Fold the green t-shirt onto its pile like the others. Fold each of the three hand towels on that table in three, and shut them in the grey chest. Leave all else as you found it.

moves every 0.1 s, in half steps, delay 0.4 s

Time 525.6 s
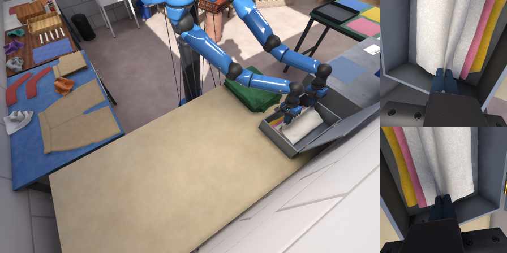C558 R631720389516596476553471421005e551665442 L676720419516596476447529579004e613661494

R489520515504500504500 L491518515504500504500
R489520515506500504500 L489520515506500504500
R491520515506500504500 L489518515506500504500
R491518515504500504500 L489520515
R489518515504500504500 L491520515504500502500
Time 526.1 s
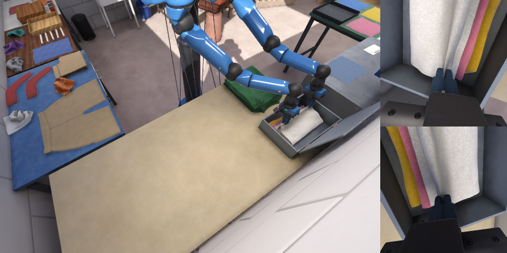C558 R629724392514597478554474420005e550667442 L674724422514597478446526580004e613663494

R489518515504500502500 L491520515504500504500
R489520515504500502500 L489518515504500504500
R489520515504500504500 L489518515504500504500
R493514511504500504500 L491514513504500502500
R495510508 L495510508
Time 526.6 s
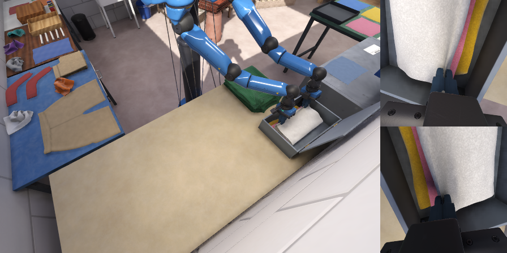C558 R627729396511598483554479419005e549669443 L672729426512598483446521581004e612665496

L496506504502500502500
R498502502
hold
hold
R500498500500500500510 L500500500500500500510
